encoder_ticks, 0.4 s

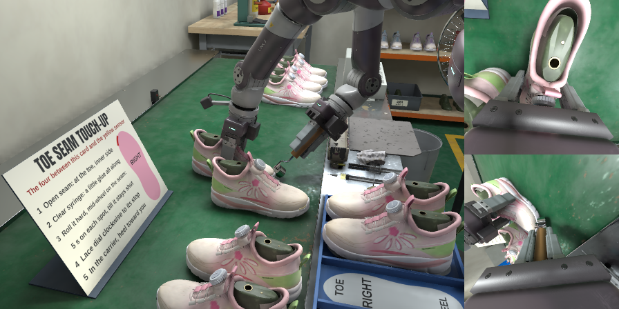R joints 2 45 70 70 -44 -49 -93, 426 -89 62, 51 51 -69, -52 -47 -72, 22. L joints -23 94 -11 60 -12 27 -145, 574 -10 39, 21 2 -98, 3 -100 -1, 68. Torso joints 852. Base. Camera 197 795 512, 38 -80 -46, -91 -42 0
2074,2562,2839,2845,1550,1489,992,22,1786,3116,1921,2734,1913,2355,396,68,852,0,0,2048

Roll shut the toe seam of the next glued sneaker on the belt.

2060,2596,2823,2811,1543,1476,1009,12,1787,3131,1921,2719,1940,2368,395,58,851,0,0,2048
